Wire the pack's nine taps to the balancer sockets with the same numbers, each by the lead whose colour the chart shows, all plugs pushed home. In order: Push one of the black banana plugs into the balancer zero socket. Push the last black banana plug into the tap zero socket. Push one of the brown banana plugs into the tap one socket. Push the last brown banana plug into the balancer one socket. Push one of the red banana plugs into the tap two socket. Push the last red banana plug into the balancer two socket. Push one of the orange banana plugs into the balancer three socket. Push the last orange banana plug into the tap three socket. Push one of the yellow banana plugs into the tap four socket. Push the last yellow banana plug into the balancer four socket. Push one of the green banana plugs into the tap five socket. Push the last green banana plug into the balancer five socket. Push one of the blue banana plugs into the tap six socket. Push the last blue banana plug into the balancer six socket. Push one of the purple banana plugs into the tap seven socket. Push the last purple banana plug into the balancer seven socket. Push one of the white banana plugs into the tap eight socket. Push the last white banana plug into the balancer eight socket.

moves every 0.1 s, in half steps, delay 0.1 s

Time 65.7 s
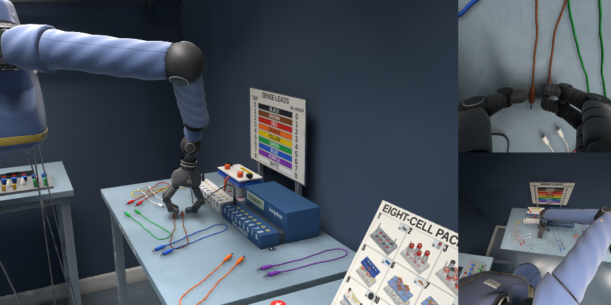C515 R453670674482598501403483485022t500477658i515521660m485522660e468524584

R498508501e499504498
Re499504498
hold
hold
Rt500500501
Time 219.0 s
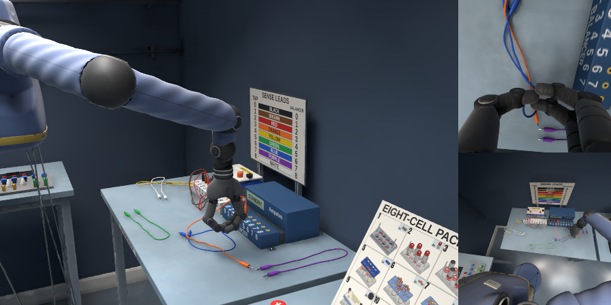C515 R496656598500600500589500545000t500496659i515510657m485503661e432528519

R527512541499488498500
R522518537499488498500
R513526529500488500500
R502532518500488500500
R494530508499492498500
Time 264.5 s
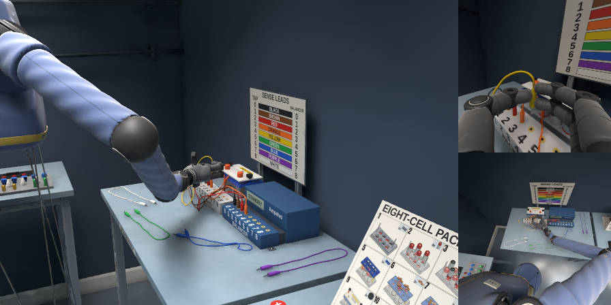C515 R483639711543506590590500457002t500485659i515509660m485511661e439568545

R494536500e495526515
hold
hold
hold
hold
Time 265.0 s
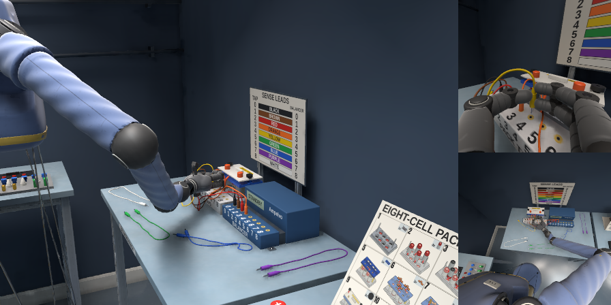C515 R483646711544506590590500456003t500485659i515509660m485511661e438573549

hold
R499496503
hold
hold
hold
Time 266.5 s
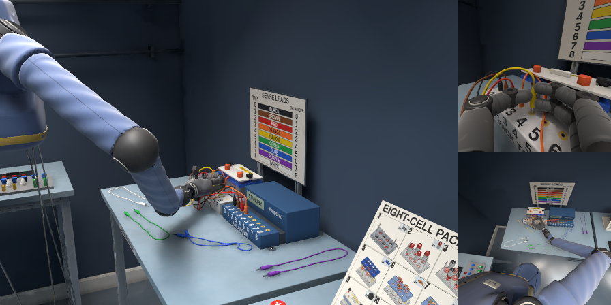C515 R484651713544506590590500456003t500485660i515508661m485510662e438577552

R500504506
R499506503
hold
hold
hold
R496506501t500517489i500487492m500484491
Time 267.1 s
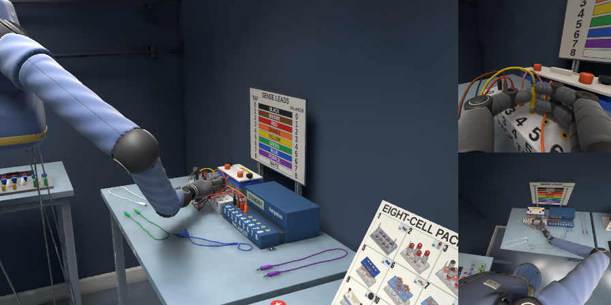C515 R484652714544506590590500456002t500485660i515508661m485511662e438578553

R494510500
R494514502e501508508
R494518502e502508512
R497516503
R497522503
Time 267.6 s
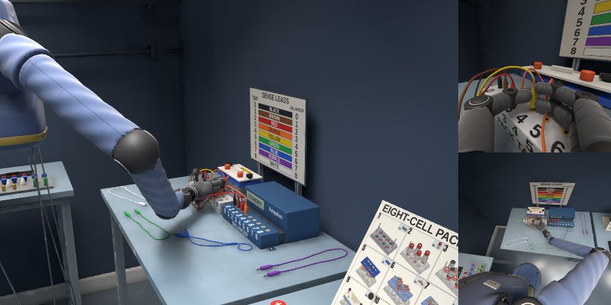C515 R484654714544505590590499456002t500485659i515508661m485511662e438579554

R494526502
R494528500
R494526500
hold
hold
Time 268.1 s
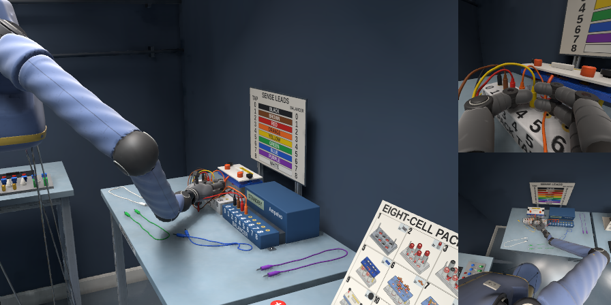C515 R484656714544505590590499456002t500485659i515508661m485510661e438580555

hold
R494510500
R494504500
R494500500t500511492i500493494m500490493
R494496500t500500497i500504498m500502497
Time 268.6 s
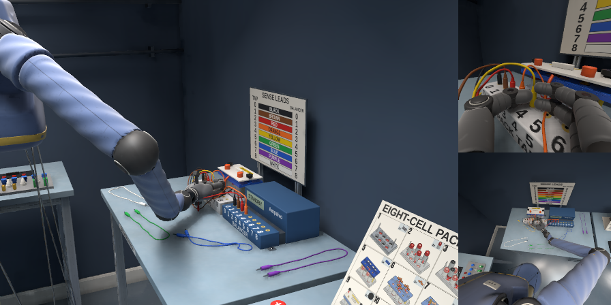C515 R484656714544506590590498456002t500485659i515508661m485510661e438579555

R494494500t500493500i500511499m500510499
Rt500491500i500513500m500511499
Rm500512500
R497498499m500509500
Rt500499500
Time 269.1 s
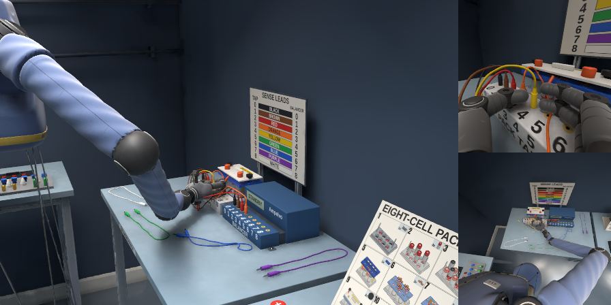C515 R483655714544506590590499456022t500477659i515521660m485521659e438579554

Rm500504501
Rt500501500m500502501
R495496498m500501501
R484482478m500500501
R472466463497500497500e495466457
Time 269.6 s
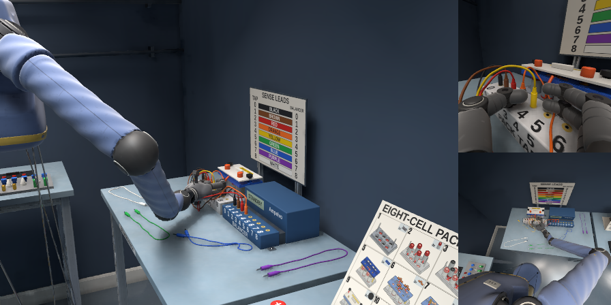C515 R483655713544506590590499456024t500477658i515522660m485525660e437579554

R468448471476496487500m500498500e510432450
R468436494455492476500m500497500
R473438518440488468500e513422459
R474448533432482465500e510444473
R477456538431474463500e514458493
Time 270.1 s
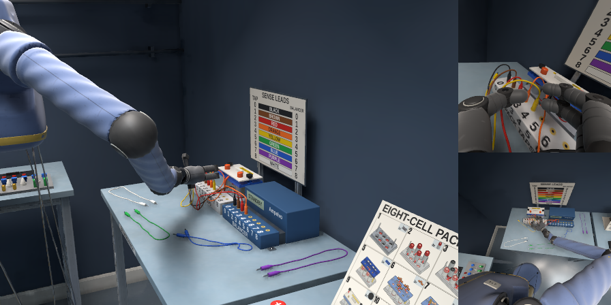C515 R476643710542528586589470466023t500477658i515522660m485522660e439564543

R482460538433468462500e535450521
R485466541435464462500e555436548
R486472543436460463500e569428573
R485476548437456467500e575422592
R488478549438452469500e577420615
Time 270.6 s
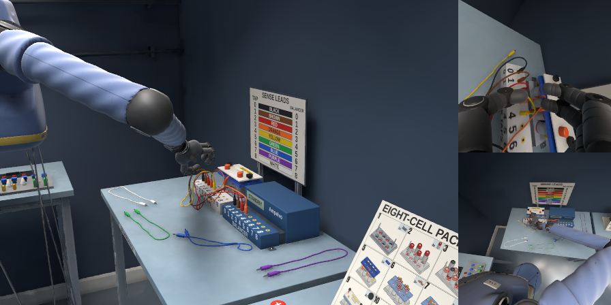C515 R471635722533563570571434526023t500477658i515522660m485522660e453548555

R488478551440446468500e575414632
R487482553439442471500e573408646
R488484555440438475500e563406664
R489488557441434479500e551410671
R487490560445432483500e536416672
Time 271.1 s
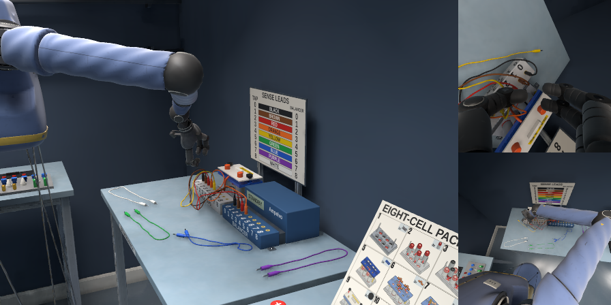C515 R468632735521586547523449583022t500477658i515522660m485522660e469527592

R486494562448428487500e523424670
R487498564452426490500e510432671
R486502567455424493500e499440670
R486510567458422496500e487456670
R485514571464420500500e478464663
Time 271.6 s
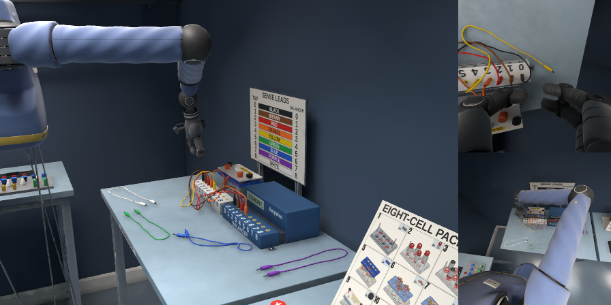C515 R465633749509597522464483592022t500477658i515522660m485522660e472513626

R485526576471420502500e469480656
R483542578479422501500e460498648
R484560574487426498500
R487572564494432496500
R488580545499446496500
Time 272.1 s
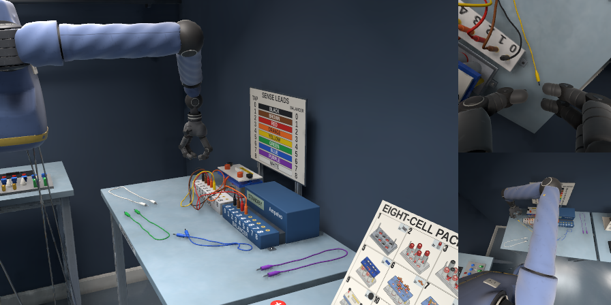C515 R461647769500600503410499543022t500477658i515522660m485522660e461510669

R491580522501464497500
R496558508502480499500e488536526
R499528503
hold
R496500499
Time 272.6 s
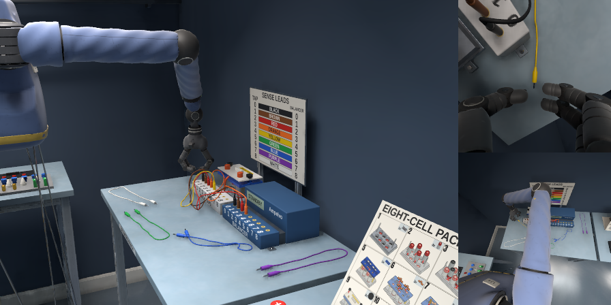C515 R461659772500600503403499525022t500477658i515522660m485522660e458517675

hold
hold
hold
R497498499
hold
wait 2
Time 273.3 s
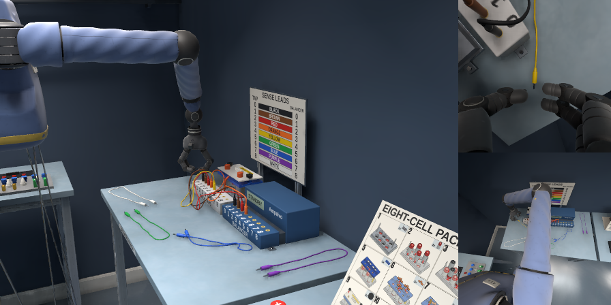C515 R461659771500600504403499526022t500477658i515522660m485522660e459517675

R493512486499500498500
R487526471
R486540467
R489542476
R491544486
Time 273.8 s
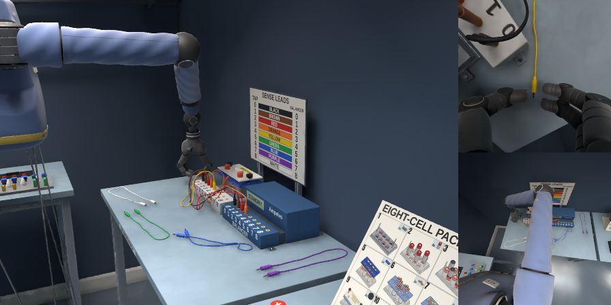C515 R459664767501600503403500526022t500477658i515522660m485522660e460519672

R494538496
R496530499
R496520501
R498508501
hold
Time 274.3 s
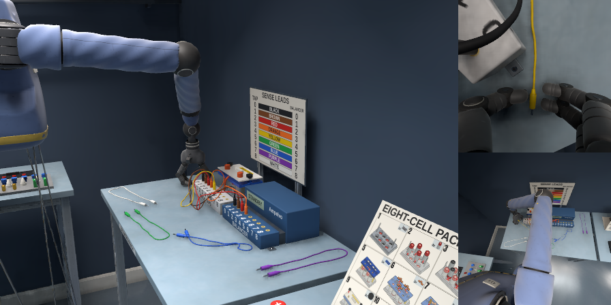C515 R458674765501600503403500526022t500477658i515522659m485522660e459527672

Ri500500501
hold
Rt500503500i500497501m500496500
R498496501t500504500i500496501m500495500
R498494501t500504500i500496501m500495500
Rt500503500i500495500m500495500
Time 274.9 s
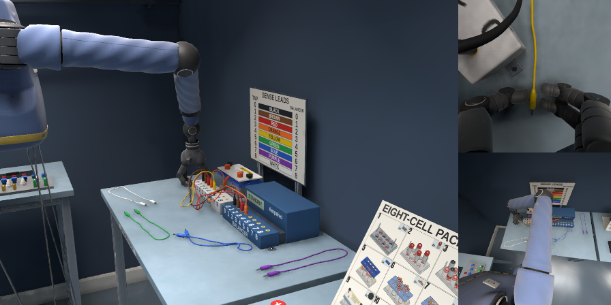C515 R458674765501600503403500526016t500480658i515519660m485518660e459527672

Rt500503500i500495500m500495500
Rt500503500i500495500m500495500
Rt500503500i500495500m500495500
R496496501t500504500i500495500m500495500
Rt500499500i500495500m500499500
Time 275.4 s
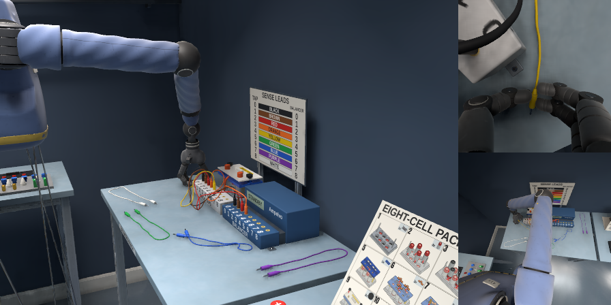C515 R458673765501600503403500526006t500484659i515512660m485512661e459526672

Ri500494500
Rt500501499i500499499m500499499
Rt500505498i500498498m500496498
R497496499
R494472500e502480499
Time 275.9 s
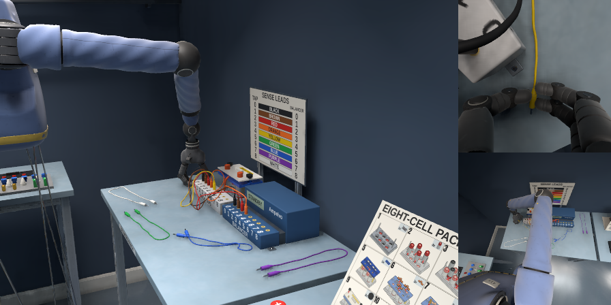C515 R458673765501600503403500526004t500484659i515510661m485511660e459526672

R489442500e506460494
R479416495e510448488
R466406487e512440479
R453400474500506500500
R445400460498516501500
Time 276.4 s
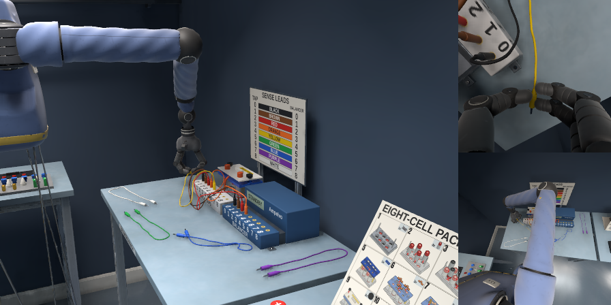C515 R453656763502600504403501526003t500485659i515510661m485511660e462515668

R445408437498528501500
R447418417499538503500e524458419
R457430398501548504500e525468404
R466444387503556503500e525478387
R480458380511564500500e522478371
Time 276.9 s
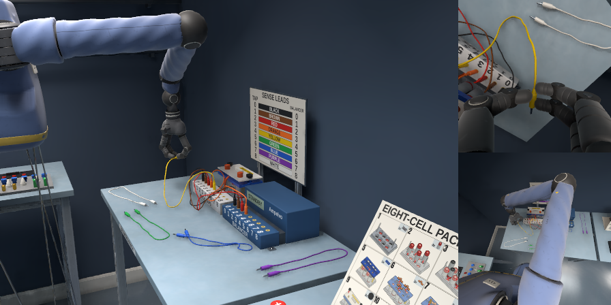C515 R441634743503600505417499555003t500485659i515510661m485511660e468502649

R487474379516572498500e517492358
R498478386522574496500e513508340
R502490393527572499500e504526333
R507494402530568500500
R511496411530564502500
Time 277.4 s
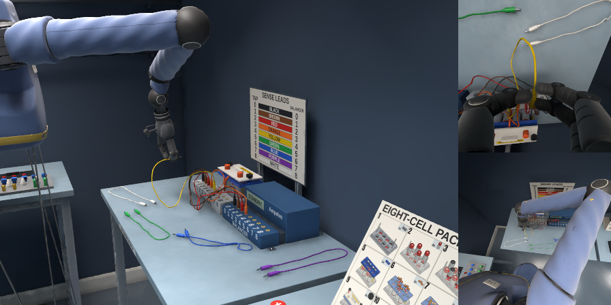C515 R441628714513597521466484593003t500485659i515510660m485511660e471500611

R513496417530560502500
R513502423531556504500e462548335
R516502431534550505500e449548329
R517502434534548505500e439552331
R516504437534544507500e426552333
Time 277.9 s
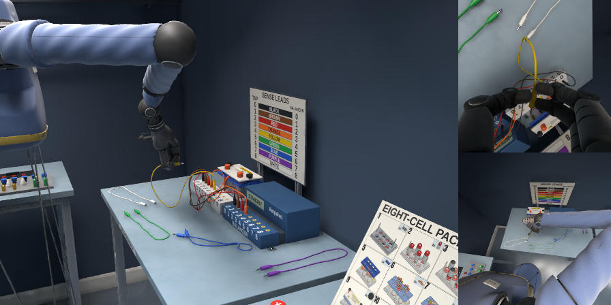C515 R445628693525589538516457589003t500485659i515510660m485511660e464511570

R519502440535542509500e414546337
R520506442535540509500e406548345
R521506441536540511500
R525506440541540513500
R528506437544540516500
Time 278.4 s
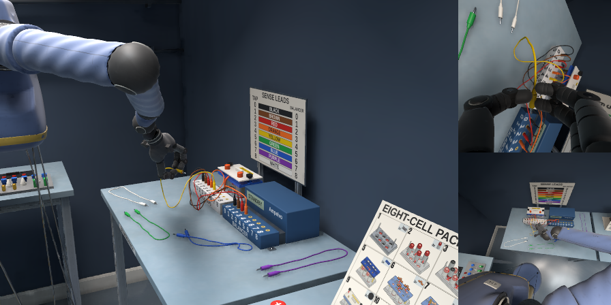C515 R452630676535577554554436556003t500485659i515510660m485511660e439524526

R534510428551544518500
R542514421561548523500
R552516413569548526500e402502416
R559516411571544528500
R565520415572538529500
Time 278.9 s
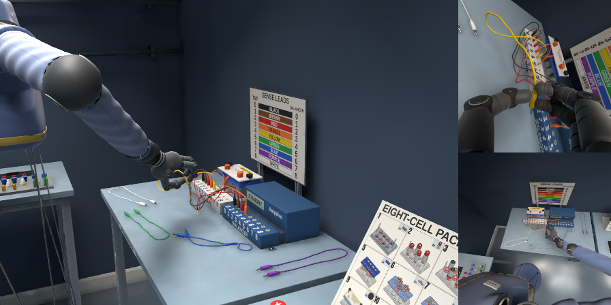C515 R463633657546556569578437499003t500485659i515510660m485511660e417527506

R569524420575534533500
R579526423575528533500
R591528427574522529500
R601528438568514523500e544562546
R607530455557510518500
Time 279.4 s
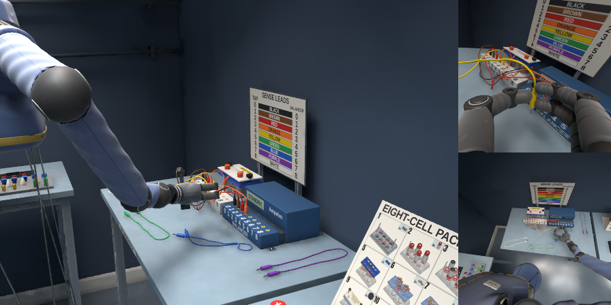C515 R484639636554522581584481449003t500485659i515510660m485511660e412533502

R610526480540506511500
R603524503521504505500
R594514519508502499500
R580508529e538534548
R553506524e531522538
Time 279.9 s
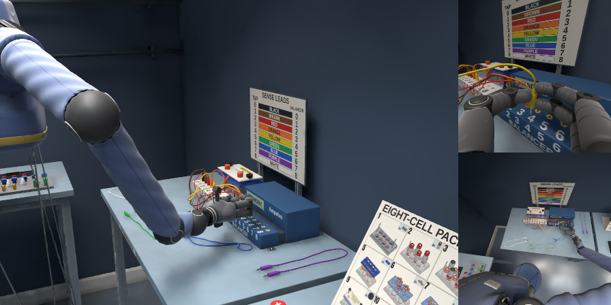C515 R513645634555505583583500445003t500485659i515510660m485511660e425548517

R522500515
hold
hold
R497496503
hold
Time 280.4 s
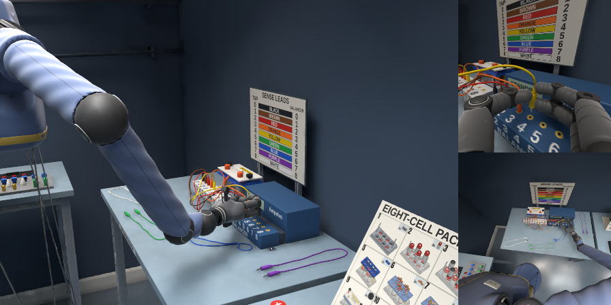C515 R517645635556505583583500444003t500485659i515510660m485511660e427549520

hold
R498496505
hold
hold
hold
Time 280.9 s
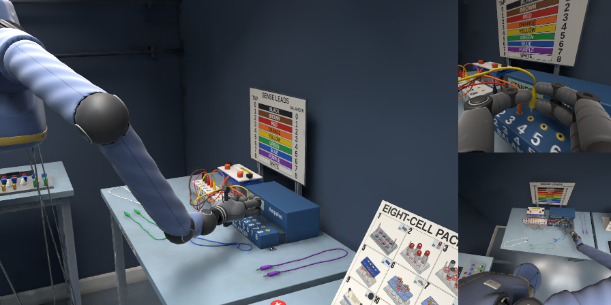C515 R517645636556505583583500444003t500485659i515510660m485511660e427549520

hold
R496504499
R496510499
R496512501
R502510506
R503506508
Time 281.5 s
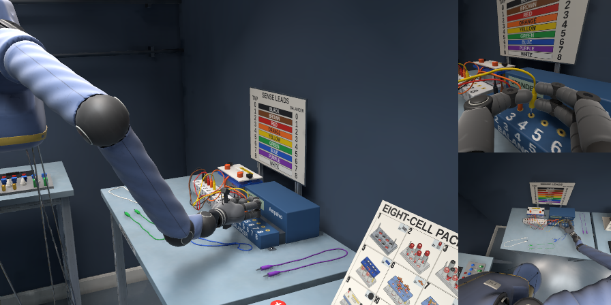C515 R516648636556505583583500444003t500485659i515510660m485511660e427551521

R501504508
R501504508
R501504508
R503502508
R502504506
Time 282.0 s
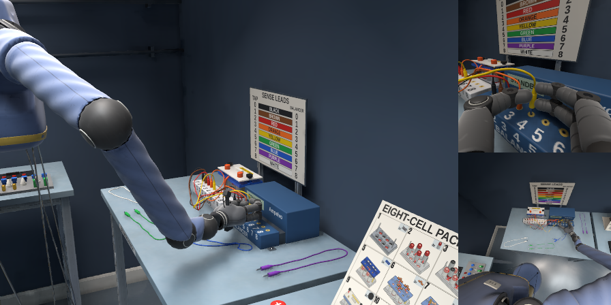C515 R517650638556505583583500444003t500485659i515510660m485511660e428553523

R499504504
R497504503
hold
R498498501
hold
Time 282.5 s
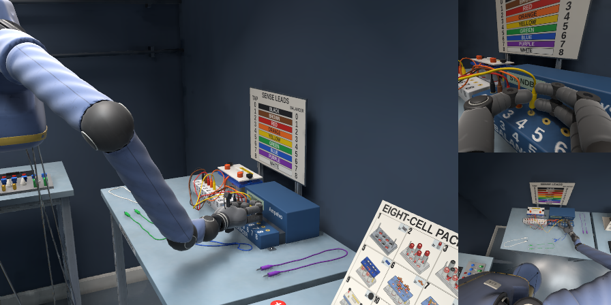C515 R518652639556505583583500444003t500485659i515510660m485511660e428554524

hold
Rt500505498i500496498m500495498
hold
Rt500506497
R496496499i500495497m500494497
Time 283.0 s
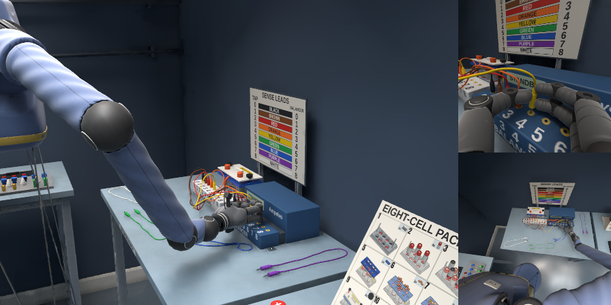C515 R518652638556505583583500444003t500485659i515509660m485510660e428554524

Rt500507496
Ri500494497m500493497
hold
Rt500509495m500492496
R496500499
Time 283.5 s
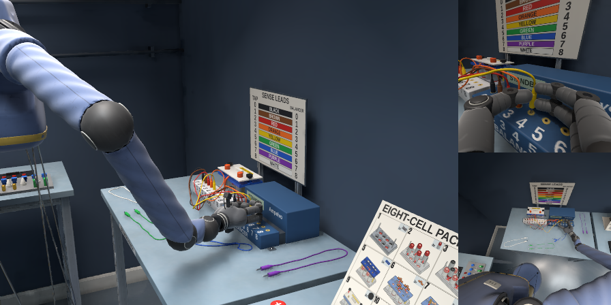C515 R518652638556505583583500444002t500485659i515509660m485510661e428554524

R490504497t500510494i500493496m500491495
R489510498
R491512499
R494516500t500511494i500492496m500490495
R496516501e507514514
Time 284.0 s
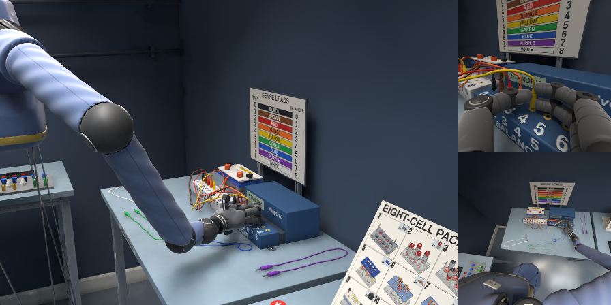C515 R517653638556505583583500444002t500485659i515508660m485511661e428556524

R494518500t500512493i500491495m500489494
R494522500
R495522498t500513492i500490494m500488493
R495514498
Rt500514491i500489493m500487492
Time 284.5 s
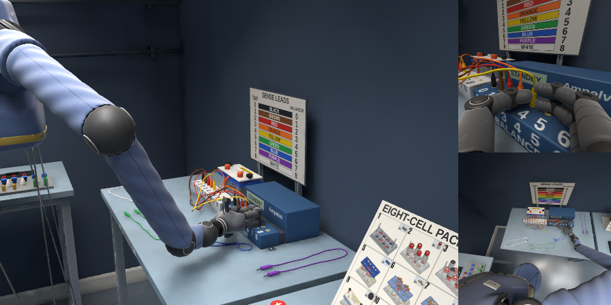C515 R517656638556504583583499444002t500485659i515508660m485511661e429558526

hold
Rt500515490i500488493m500486492
R495510498
R495504498
R493498498t500514491i500490494m500487493
R493494498t500505496i500499497m500497496
R493492498t500495500i500509499m500507498
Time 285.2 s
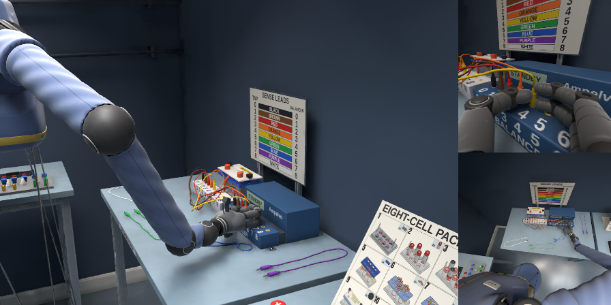C515 R517656638556505583583500444002t500485659i515508660m485511662e429557525

Rt500491501i500512500m500511499
R495492498t500490502i500513501m500511500
Rt500495500i500507501m500506501
Ri500503500m500502500
hold
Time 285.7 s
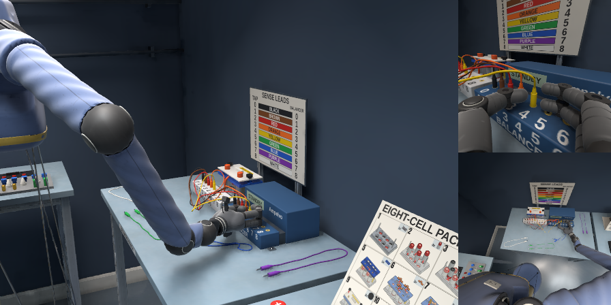C515 R516655637556505583583500444023t500476660i515522660m485522660e428556525

Rt500500499
R488490491
R469476473
R447460466488498496500e477448453
R431444478469496490500
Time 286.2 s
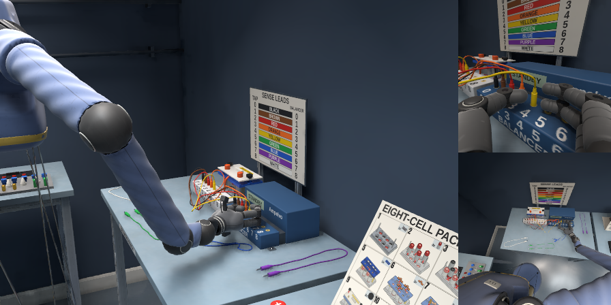C515 R514653635556505583583500444023t500477658i515522660m485522660e427554522

R423438500452492483500e448400421
R419444516439484479500e438406422
R418452527432478477500e443414435
R420458533429470472500e453430453
R425464535427464469500e467442467
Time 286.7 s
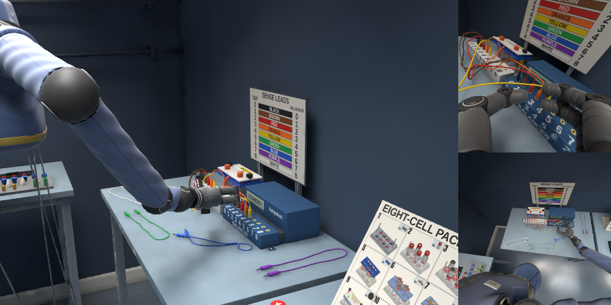C515 R495641635552532579584466458023t500477658i515522660m485522660e414531504

R430470536429458468500
R432472537432452469500
R433476539434448470500
R434478541436444470500
R435480543439440473500
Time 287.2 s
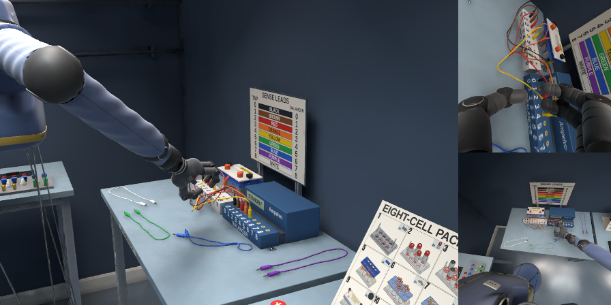C515 R477635644540564566572434520023t500477658i515522660m485522660e410522500

R435484543441436477500
R436486542443434478500e578490563
R437488544446430481500e592484580
R437490544450428484500e599482592
R435492544453426487500e601482604
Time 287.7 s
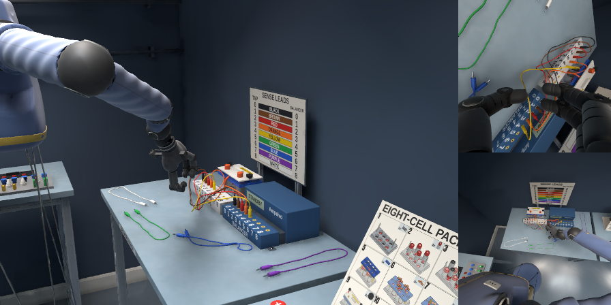C515 R459632655523586545521451585023t500477658i515522660m485522660e431519517

R433496545456422490500e601480617
R436498546459420491500e600478626
R436500546462420495500e593478636
R434502547465418498500e586480639
R434506547468418501500e575486643
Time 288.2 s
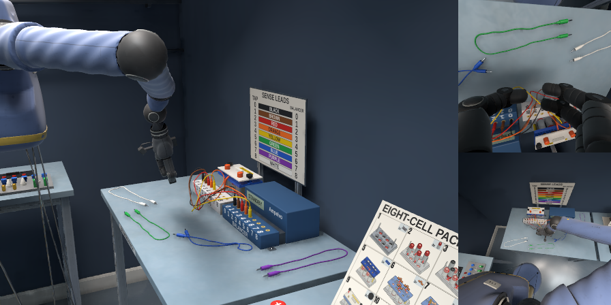C515 R444632664509596525460480590023t500477658i515522660m485522660e451515542

R432508548472416504500e566488644
R432512548477414506500
R431518550481414507500
R429524551487416507500
R427532552493416505500e525518623
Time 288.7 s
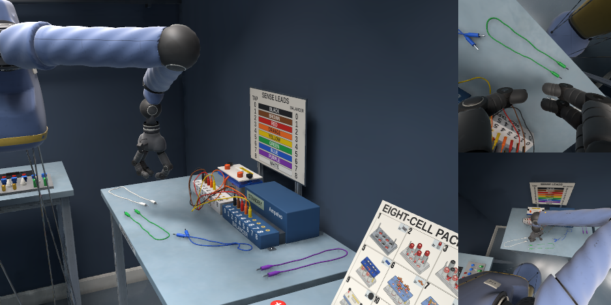C515 R427635676496600505408494540023t500477658i515522660m485522660e467513578

R428544549499418503500e518526608
R435554544503420503500e508538593
R447560536505426502500
R460564525507436502500
R476566515506454500500
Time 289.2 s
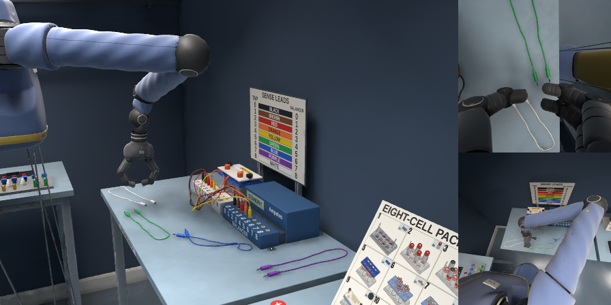C515 R410648688492600498406492468023t500477658i515522660m485522660e471521607

R487554507504470499500
R494530502502486499500
hold
hold
hold
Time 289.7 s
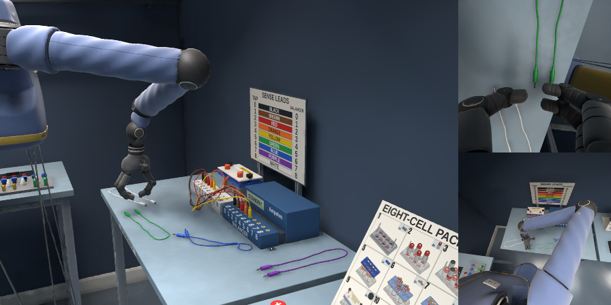C515 R407659690492600499417493445023t500477658i515522660m485522660e470530611

R503510484499500503500
R509524467498498505500e497506456
R510536462
R507538472499498503500
R503540484
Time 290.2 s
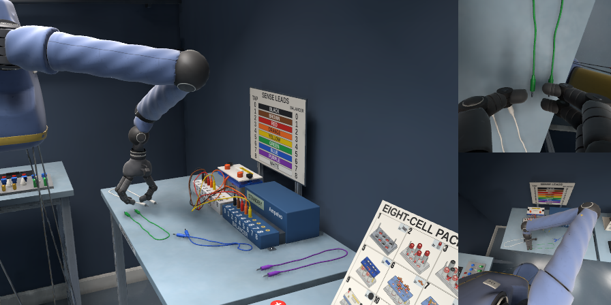C515 R409665684490599498417490445023t500477658i515522660m485522660e470533604

R501536496
R496528501
R496518501
R498508501
hold
